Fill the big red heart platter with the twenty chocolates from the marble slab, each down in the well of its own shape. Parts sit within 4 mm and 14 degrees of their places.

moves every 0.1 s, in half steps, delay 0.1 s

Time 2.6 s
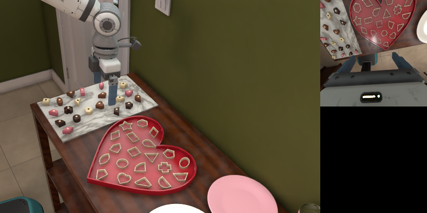C539 R472652455493600496549500413110e391557446

R617468523494490508500
R615470522494490508500
R607472521494492508500
R595476519494492508500
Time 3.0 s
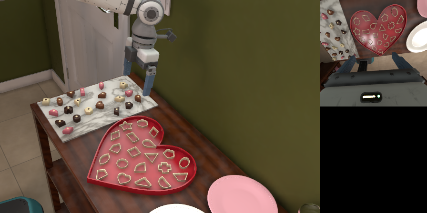C539 R495646460487599492555500416110e412570450

R568482514
R542490509499496502500
R518494504500498500500
hold
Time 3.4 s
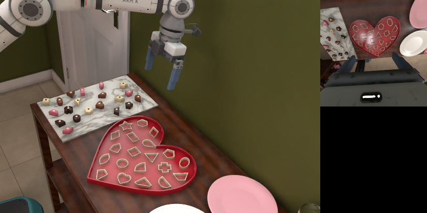C539 R510642463483598488558500419110e428585454

hold
hold
R499498497
hold
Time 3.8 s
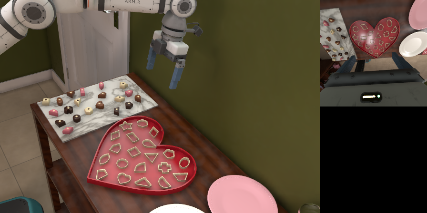C539 R511642463483598488558500419110e429587454

hold
hold
R490500513
R477504527
